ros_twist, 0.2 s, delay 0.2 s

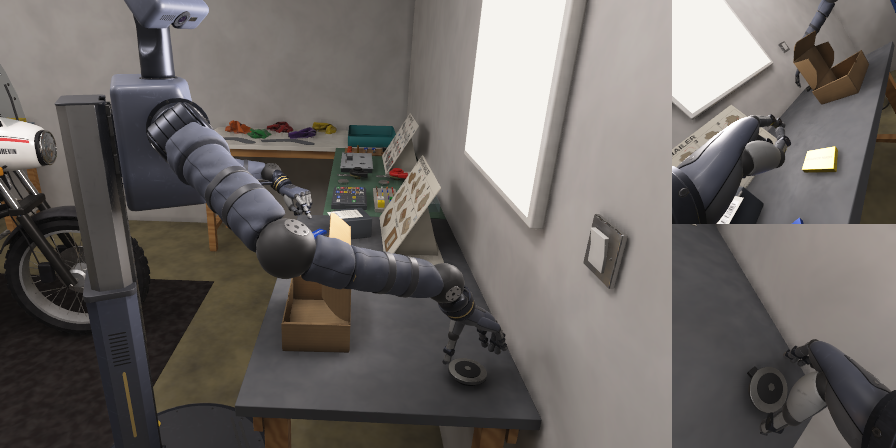R 575 -511 869, 0 0 -100, 99 10 0, 96, tips 15 -10 123, 21 103 125, 4 104 125, -12 105 122, -28 103 103. L 467 247 905, 17 -46 -87, -30 81 -50, 0, tips 33 -79 95, 29 -110 121, 5 -40 64, -10 -38 58, -22 -37 55. Base. Camera -19 -1171 1487, 37 85 -37, 92 -39 2

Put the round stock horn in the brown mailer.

right_twist: {linear: {x: 0.002, y: -0.004, z: -0.070}, angular: {x: 0.00, y: 0.00, z: 0.00}}
right_gripper: {position: 0.096}
right_thumb: {thumb_x: 0.000, thumb_y: 0.000, thumb_z: 0.000}
right_index: {index_x: 0.000, index_y: 0.000, index_z: 0.000}
right_middle: {middle_x: 0.000, middle_y: 0.000, middle_z: 0.000}
right_ring: {ring_x: 0.000, ring_y: 0.000, ring_z: 0.000}
right_little: {little_x: 0.000, little_y: 0.000, little_z: 0.000}
left_twist: {linear: {x: 0.000, y: 0.000, z: 0.000}, angular: {x: 0.00, y: 0.00, z: 0.00}}
left_gripper: {position: 0.000}
left_thumb: {thumb_x: 0.000, thumb_y: 0.000, thumb_z: 0.000}
left_index: {index_x: 0.000, index_y: 0.000, index_z: 0.000}
left_middle: {middle_x: 0.000, middle_y: 0.000, middle_z: 0.000}
left_ring: {ring_x: 0.000, ring_y: 0.000, ring_z: 0.000}
left_little: {little_x: 0.000, little_y: 0.000, little_z: 0.000}
cmd_vel: {linear: {x: 0.000, y: 0.000}, angular: {z: 0.00}}
